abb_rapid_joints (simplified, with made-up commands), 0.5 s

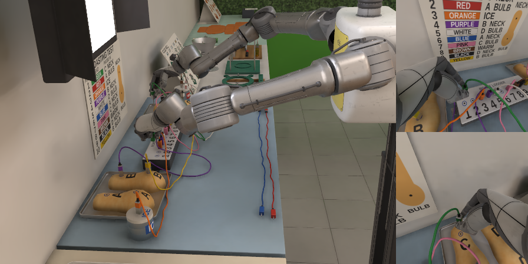R joints 61 68 -90 70 47 -15 110, 810 -516 132, 37 44 -82, 77 -64 0, 2, tips 17 38 134, 17 64 135, 7 49 67, -11 46 60. L joints 75 31 -96 87 25 -33 125, 728 -92 128, 0 -57 -82, -100 0 0, 2, tips 16 -36 135, 18 -61 136, 7 -49 68, -12 -47 60. Torso joints 807. Base. Camera 355 1358 801, 13 -90 -41, -99 -12 -5
T_ROB_R: MoveAbsJ [61.0,68.2,-90.2,70.2,46.9,-14.6,110.0], v10, fine, tool0;
T_ROB_R: g_MoveTo 1.7;
T_ROB_R: Set_thumb [16.5,38.2,134.0];
T_ROB_R: Set_index [17.0,63.6,135.2];
T_ROB_R: Set_middle [7.3,48.7,67.4];
T_ROB_R: Set_ring [-10.7,46.3,59.9];
T_ROB_L: MoveAbsJ [74.9,31.3,-95.6,86.7,25.4,-32.6,124.8], v10, fine, tool0;
T_ROB_L: g_MoveTo 2.5;
T_ROB_L: Set_thumb [16.1,-36.2,134.7];
T_ROB_L: Set_index [17.7,-61.2,136.2];
T_ROB_L: Set_middle [7.2,-48.5,67.8];
T_ROB_L: Set_ring [-11.6,-47.0,60.2];
Set_torso [806.7];
Set_base [0.0,0.0,0.0];

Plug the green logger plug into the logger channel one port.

T_ROB_R: MoveAbsJ [57.7,65.5,-88.5,66.5,46.8,-11.8,109.6], v80, fine, tool0;
T_ROB_R: g_MoveTo 0.0;
T_ROB_R: Set_thumb [16.5,48.2,131.0];
T_ROB_R: Set_index [18.1,53.9,132.0];
T_ROB_R: Set_middle [7.2,48.7,67.4];
T_ROB_R: Set_ring [-10.7,45.4,60.4];
T_ROB_L: MoveAbsJ [71.2,29.5,-94.8,83.5,23.8,-30.8,124.0], v80, fine, tool0;
T_ROB_L: g_MoveTo 0.0;
T_ROB_L: Set_thumb [13.2,-49.6,130.2];
T_ROB_L: Set_index [19.5,-48.8,131.9];
T_ROB_L: Set_middle [7.1,-48.5,67.7];
T_ROB_L: Set_ring [-11.6,-47.1,60.2];
Set_base [0.0,0.2,0.0];
